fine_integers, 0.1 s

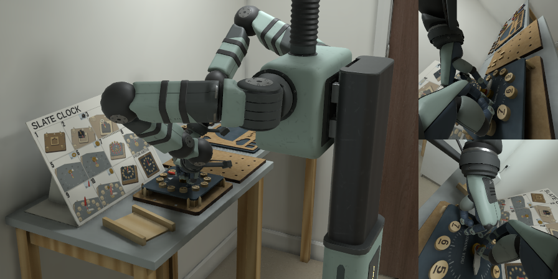R 403 -25 74, -1 0 -100, 50 87 -1, 0, tips 13 31 104, 13 49 105, 6 38 53, -8 36 47. L 372 5 48, 17 -15 -97, -73 65 -23, 0, tips 18 -37 67, 15 -37 103, 5 -36 62, -8 -34 55. Base. Camera -424 1337 741, 45 -83 -34, -88 -48 0
40301,-2501,7442,-8098,-30259,88,40,1323,3069,10436,1336,4942,10480,574,3798,5273,-840,3567,4716,37199,525,4797,-12429,27613,-3204,0,1801,-3719,6730,1492,-3717,10348,474,-3620,6243,-811,-3392,5515,0,0,0

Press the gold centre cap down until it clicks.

40423,-2372,7896,-8122,-30267,86,0,1707,5737,9137,1863,2465,9283,572,3810,5281,-838,3610,4664,36823,750,3871,-12344,27711,-2952,0,1798,-3729,6733,1580,-3194,10084,473,-3621,6235,-820,-3354,5562,-12,7,1
